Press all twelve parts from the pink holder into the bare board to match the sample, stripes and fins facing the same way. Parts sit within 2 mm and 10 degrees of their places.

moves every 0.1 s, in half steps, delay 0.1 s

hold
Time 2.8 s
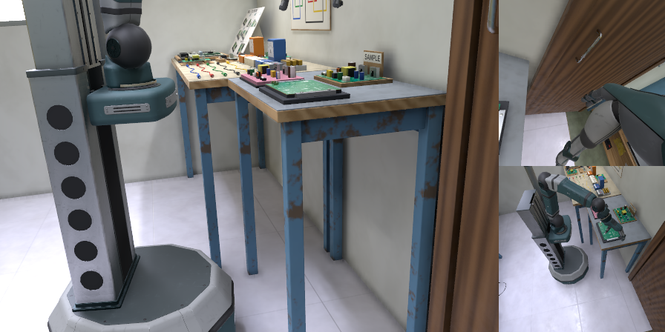C518 R530494484500600501585500447096t515488623i524605624m506606625e429427542

hold
Ri501500500
Ri502500500m501500500
Rm502500500
Rm502500500
hold
Ri501500500
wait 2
R500496500
R500488500e500490500
R500478500e500476500
R500468500e500464500
R500458500e500458500
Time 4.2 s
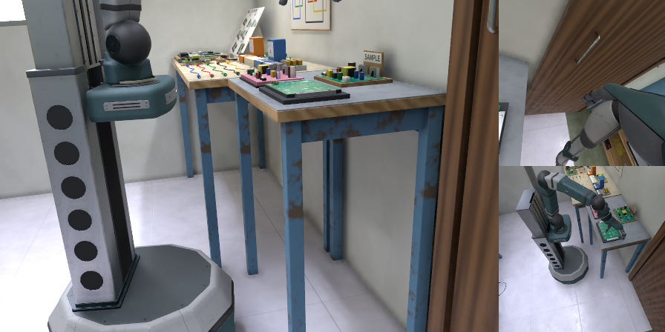C518 R531490484501600501585500447096t515488623i524605624m506606625e429423542

R500448500e500456500
R500446500e498456502
R500452500e500458500
R500458500e500458500
R500458500e500458500
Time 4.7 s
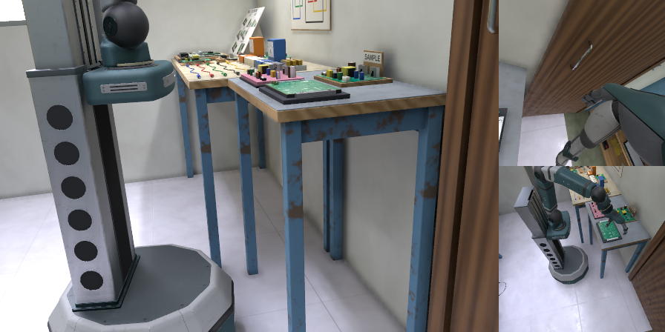C518 R531477484500600501585500447096t515488623i524605624m506606625e429412542

R500460500e500458500
R500458500e500458500
R500460500e500458500
R500456500e500458500
R500460500e500458500
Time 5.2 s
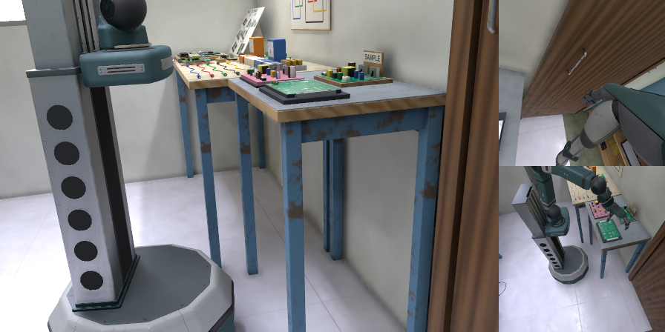C518 R531465485500600501585500447096t515488623i524605624m506606625e429401542

R500458500e500458500
R500458500e500458500
R500456500e500458500
R500460500e500458500
R500460500e500458500
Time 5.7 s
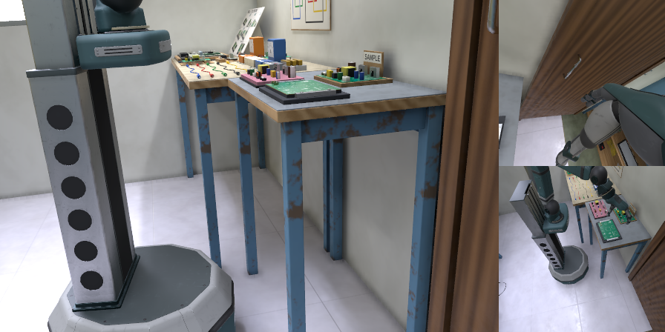C518 R531455485501600501585500447096t515488623i524605624m506606625e429390542

R500460500e500458500
R500458500e500456500
R500458500e500456500
R500464500e502458498
R500474500e502462498
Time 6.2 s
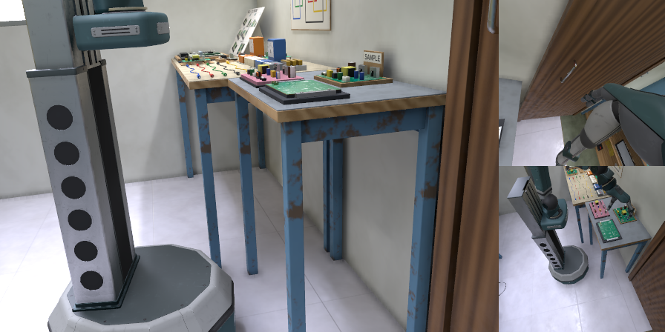C518 R531444485501600501585500447096t515488623i524605624m506606625e429379542

R500486500e502478498
hold
hold
hold
hold
hold
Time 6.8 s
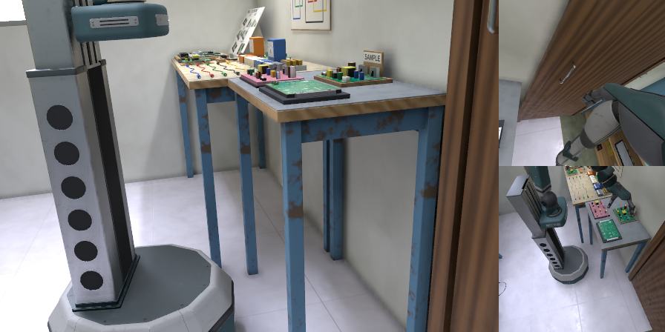C518 R531443485500600501585500447096t515488623i524605624m506606625e429376542

R491516476500506500500t500511501i500485501m500488500
R478536448500512500500
R463558423500518500500t500513501i500487500m500488500
R450572406500522500500t500512500i500490500m500488500
R437578401500526500500t500512500i500488500m500488500
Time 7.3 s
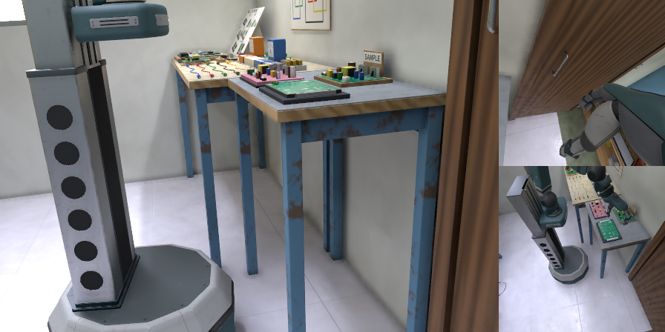C518 R523455468500600501577500436069t515504625i524587625m506590625e432377538

R428578403500526500500t500512500i500488500m500488500
R419578407498526500500t500511500i500489500m500488500
R414576412498524500500t500511500i500488500m500488500
R407576419498526502500t500510500i500488500m500488500
R401576424500526502500t500509500i500489500m500488500
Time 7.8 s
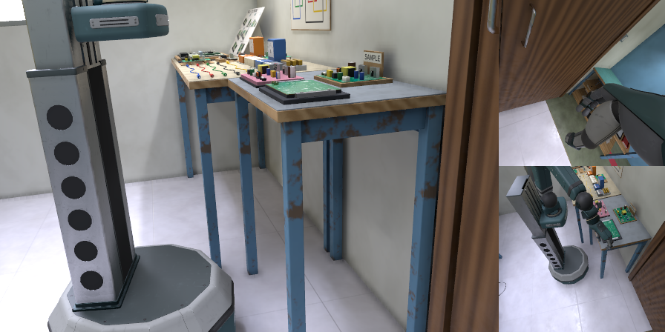C518 R505474448501600501562500421038t515519625i524570626m506573626e435379529

R397574434500526500500t500510500i500494500m500495500
R392574441498526500500t500509500i500497500m500494500
R388572450498526502500t500502499i500497499m500498499
R386570458500526502500t501507498i499495499m500493498
R385568466500526502500t500503499i500498499m500498499
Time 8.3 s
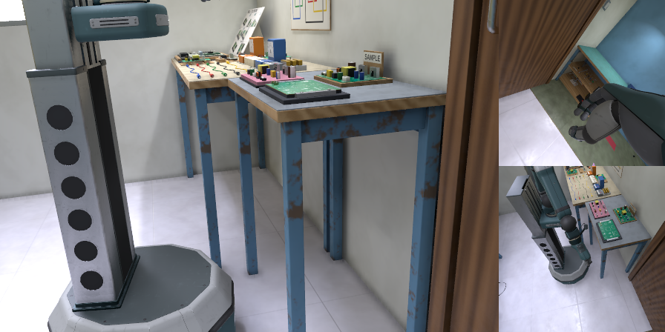C518 R479492435501600501542500409020t515528624i524562625m506564625e434381518

R381568473498526502500t501510498i499496499m500496499
R381566483498526502500t501514496i499494498m500495498
R381564491500526502500t500499501i500501501m500500501
R382562500500526502500t499494502i501505501m500503501
R382558506500526502500m500504502
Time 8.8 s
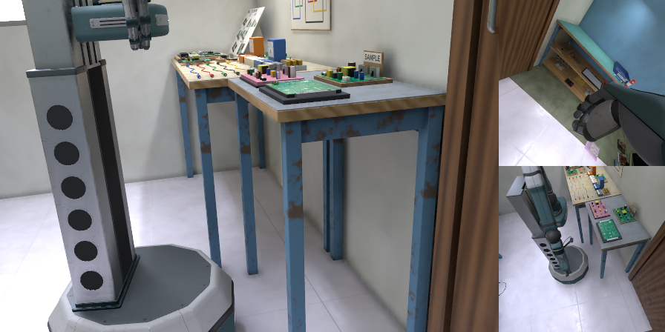C518 R450509431501600500520500402010t516535623i523560625m506561624e429385508

R383556514500526502500
R390554520500524502500
R408544521500520502500
R428532520500516502500
R458516514
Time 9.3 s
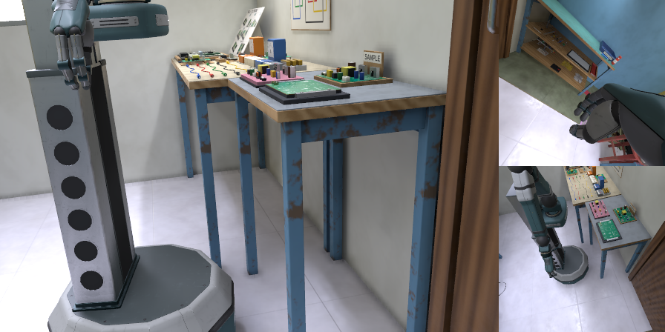C518 R425522435500600500500500400017t515531624i524563625m506563625e421389501

R482506507500504500500
hold
hold
hold
hold
B500500502
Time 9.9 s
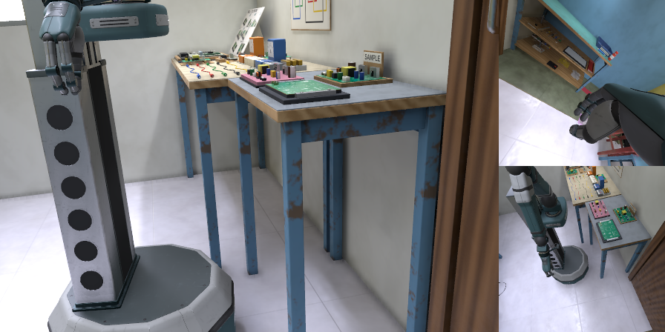C518 R424522436500600500499500400017t515531624i524563625m506563625e420389500

B499500510
B497500521
R500500500 B495500533
R500500500 B494500543
R502500500 B492500553
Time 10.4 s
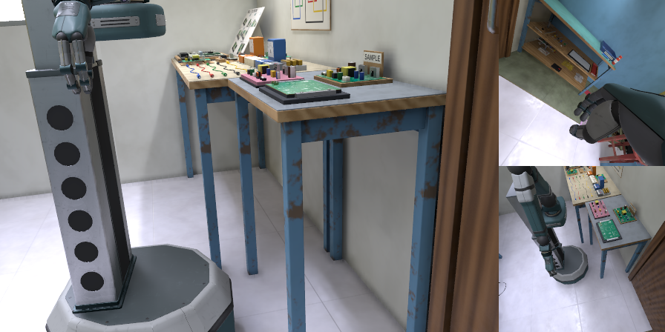C518 R431522438500600500507500400017t515531624i524563625m506563625e423389502

B491500562
B490499569
R500500500 B490499574
B489499578
B488499581
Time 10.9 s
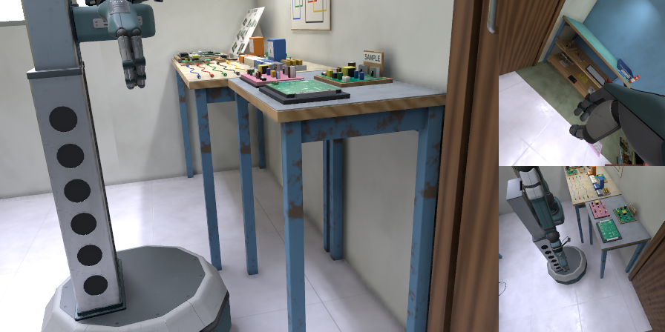C518 R453522447500600500532500405017t515531624i524563625m506563625e428389506

R500500500500498500500 B488499582
B488499582
B489499580
R502500500500500500500 B489499576
R500500500 B490499571
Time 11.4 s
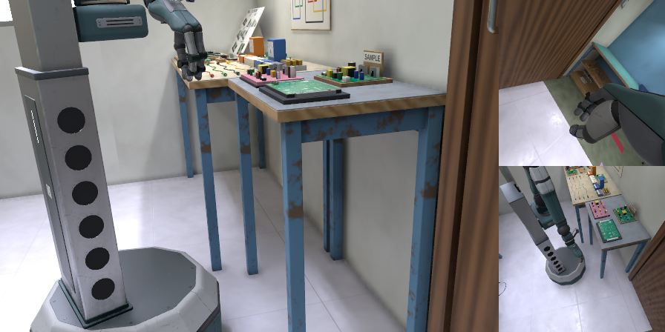C518 R474522464500600500559500419017t515531624i524563625m506563625e433389513

B491499564
B492499557
B493499547
B495499538
B496500527
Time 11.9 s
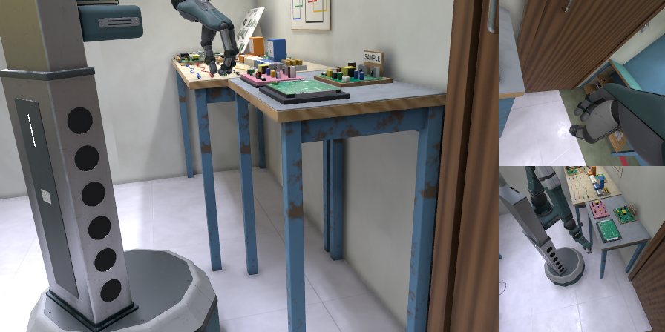C518 R484522478500600500573500432017t515531624i524563625m506563625e435389519

R500500500 B498500515
R498500498 B500500507
B502500508
B505500517
B508500529
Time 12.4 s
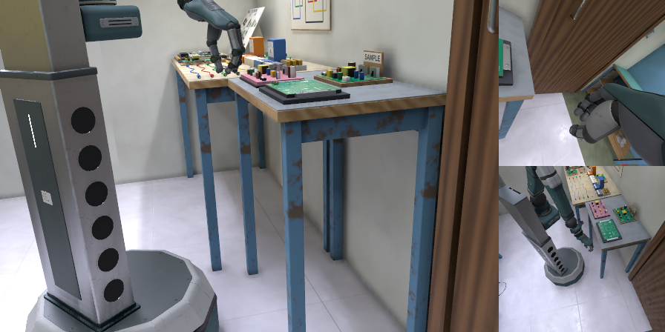C518 R488522483500600500577500436017t515531624i524563625m506563625e436389521

R502498502 B511500540
B514500549
B517501558
B519501565
R500500502 B520501572
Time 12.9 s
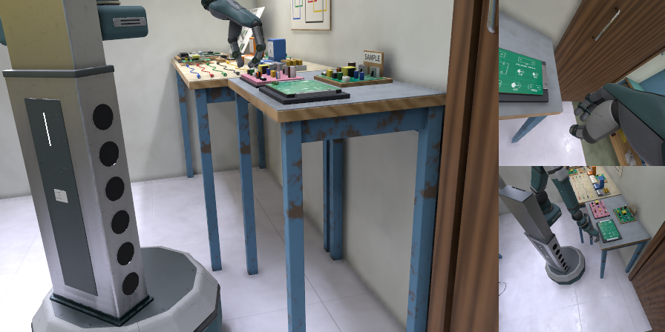C518 R500522507500600500587500450017t515531624i524563625m506563625e442389536

B522501577
B523501581
B524502584
B524502586
R500500500 B525502586
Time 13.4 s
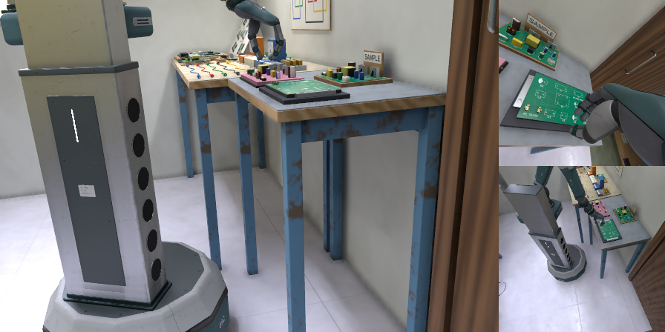C518 R511522554500600500598500480017t515531624i524563625m506563625e447389561

B524502583
B523502581
B521502576
B520502569
B518501561
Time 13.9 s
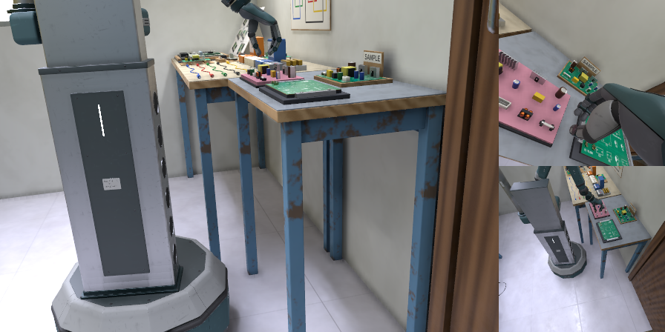C518 R508522596500600500600500507017t515531624i524563625m506563625e445389586

B516501553
B513501544
B510501535
R500500498 B507501524
B504500513
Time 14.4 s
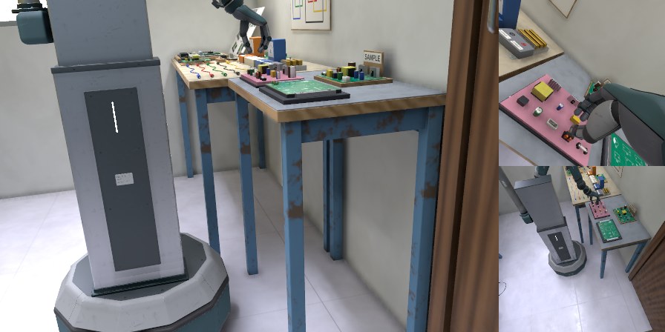C518 R503522615500600500598500520017t515531624i524563625m506563625e441389598

hold
hold
hold
R500500500
hold
hold
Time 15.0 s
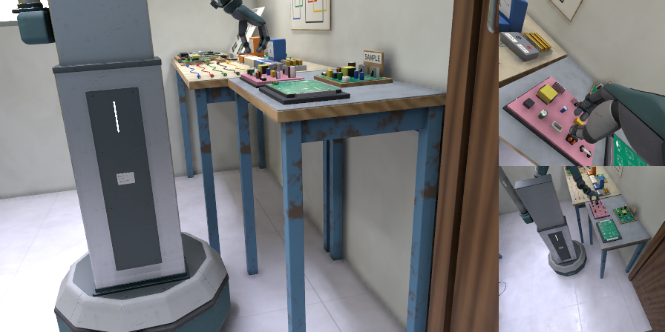C518 R503522616500600500598500521017t515531624i524563625m506563625e440389599

R504526509
R507554518502500500500
R507566516
R503560507
R498550500500500500500
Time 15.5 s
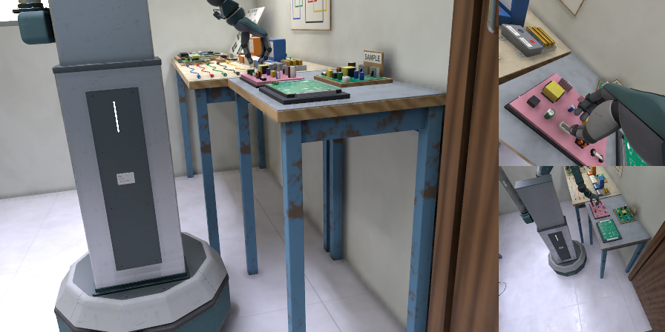C518 R504535618500600501598500521017t515531624i524563625m506563625e451397602

R498540500
R500528500
R500518500
hold
hold
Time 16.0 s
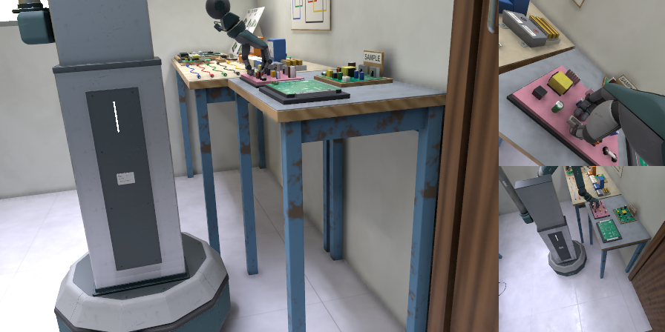C518 R504541618500600501598500521017t515531624i524563625m506563625e456403603

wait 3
R498500502t500504500i500496500m500495500
hold
Rt500504500m500495500
Rt500504500i500496500m500495500
Rt500499500i500496500m501500500
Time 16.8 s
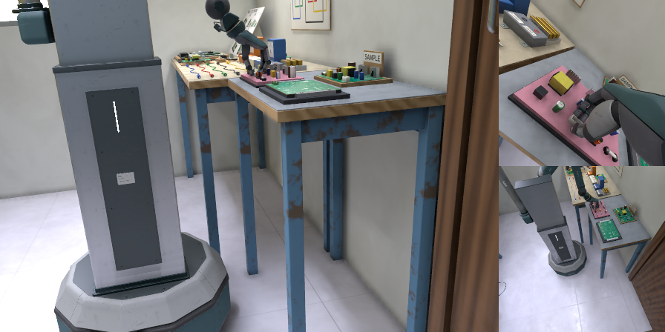C518 R503541618500600501598500521010t515534625i524559625m506558626e456403603

Ri500496500
Rt500505499i499499500m500497499
Rt501514496i499497498m499493497
Rt502520493i498494497m499490496
Rt502521493i498492497m499490496
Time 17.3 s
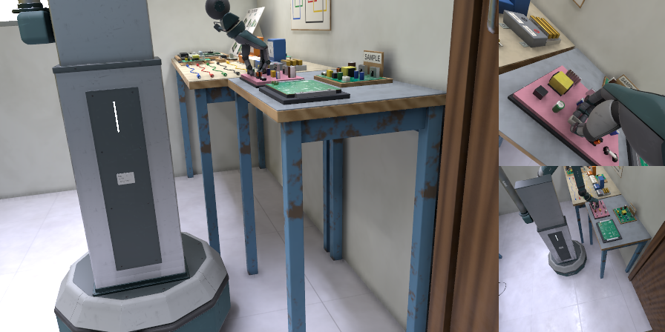C518 R503541618500600501598500521007t515535624i524558625m506557625e456403603

R500496500t502519493
R500490500m499490495
R500478500i499491497
R500466500
R500456500
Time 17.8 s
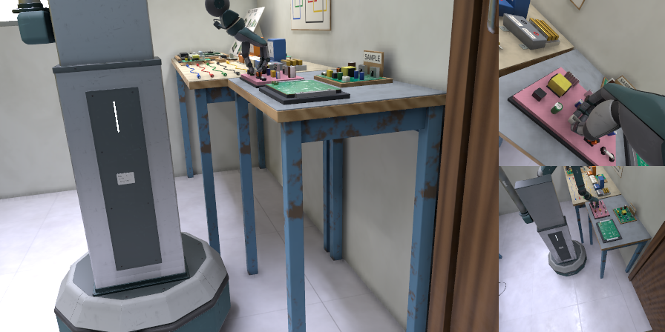C518 R503537618500600501598500521007t516536624i524558625m506557625e453399603

R500454502
R500462502
R500472500
R500486500
hold
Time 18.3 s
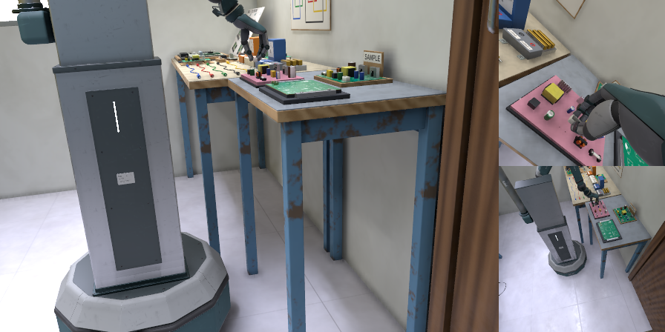C518 R503528618500600501598500521007t516536624i524558625m506557625e446393601

R500500500
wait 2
Rt500518493 B495500500
B487500500
B477500500
B467500500
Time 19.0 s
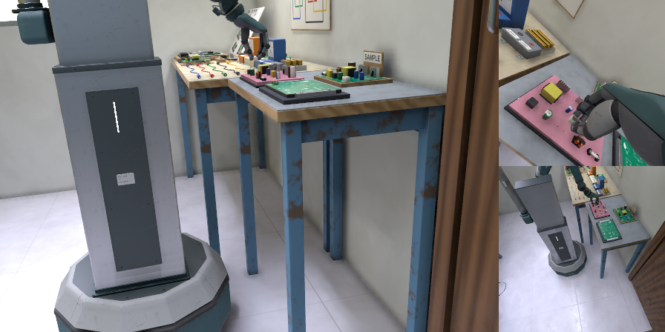C518 R504528615500600501598500521007t515536624i524558625m506557625e447393596

B458500500
B450500500
B444500500
B438500500
B434500500
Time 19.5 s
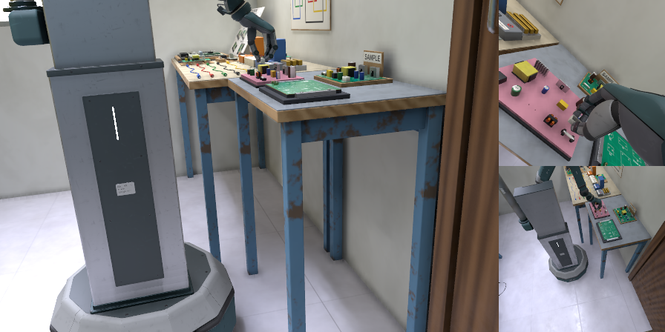C518 R511528588500600501598500521007t515536624i524557625m506557625e453393571

B430500500
B428500500
B427500500
B429500500
B430500500
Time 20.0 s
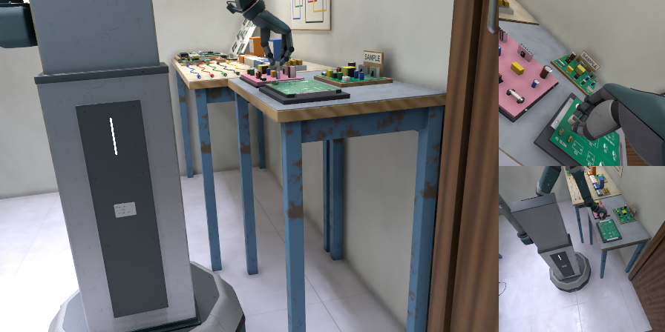C518 R519528556500600501598500521007t514536624i524558625m506557625e463393535

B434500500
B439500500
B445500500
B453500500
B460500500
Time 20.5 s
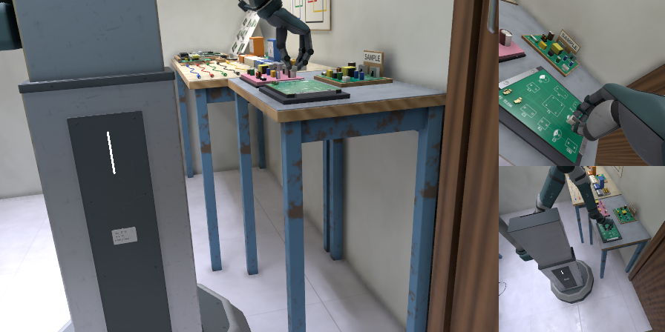C518 R528528522500600501598500521007t514536624i524558625m506557625e470393505

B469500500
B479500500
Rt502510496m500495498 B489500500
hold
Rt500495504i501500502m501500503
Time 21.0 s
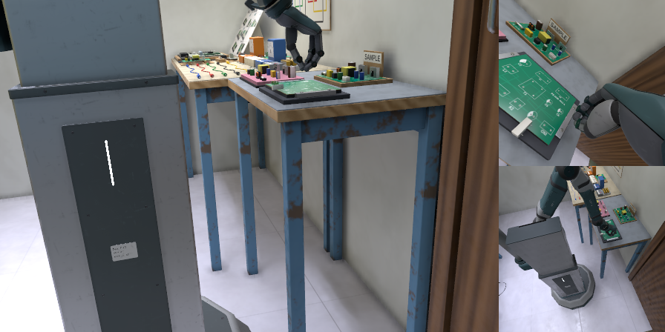C518 R530528513500600501598500521000t515545621i523553624m506552623e473393496

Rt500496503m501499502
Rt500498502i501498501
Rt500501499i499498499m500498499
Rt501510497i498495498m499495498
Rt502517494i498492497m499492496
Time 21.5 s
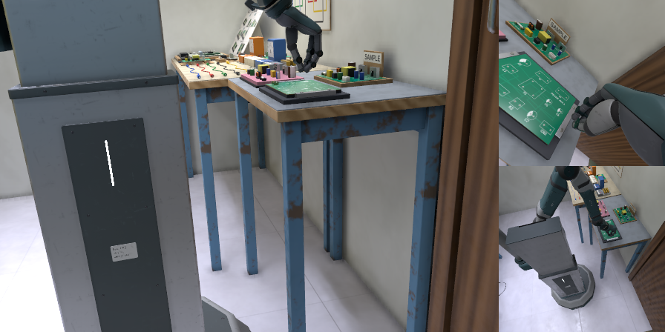C518 R530528513500600501598500521000t515542624i524552625m507551625e473393496

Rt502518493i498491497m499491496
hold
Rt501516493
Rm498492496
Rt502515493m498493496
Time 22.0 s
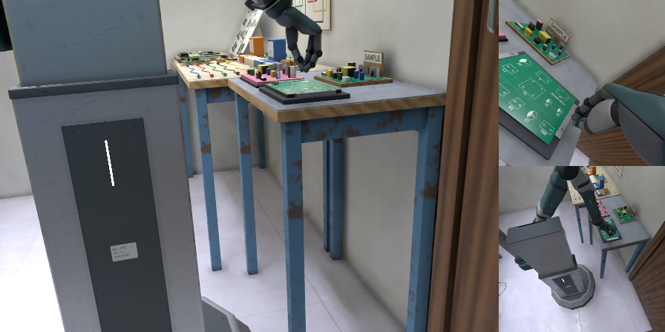C518 R530528513500600501598500521000t516545623i524551625m506549625e473393496

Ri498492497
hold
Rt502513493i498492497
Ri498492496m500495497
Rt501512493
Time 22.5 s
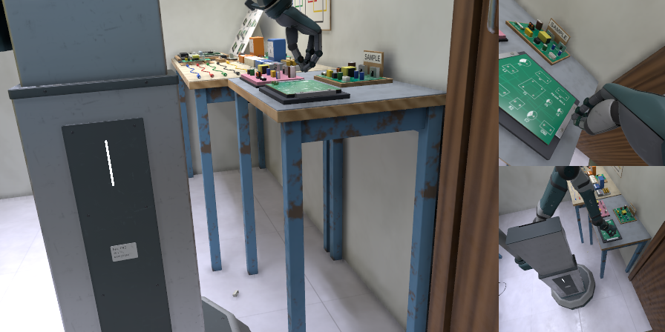C518 R530528513500600501598500521000t516547622i524552626m504548624e473393496

Ri498493497
Rt501511494
Ri498494498
Rt500507496m501498499
Rt500502498i500502501m501497497
Rt499485503i500522504m500492487
Rt497464506i497543502m501491467
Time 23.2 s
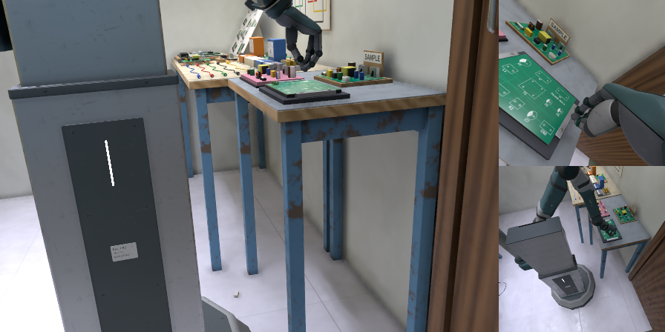C518 R530528513500600501598500521000t517543621i526562628m505542617e473393496

Rt495445503i493548498m500498458
Rt497455501i493535495m500504468
Rt502471497i495518495m501507483
Rt502485496i496507497
Rt502492498m501501497
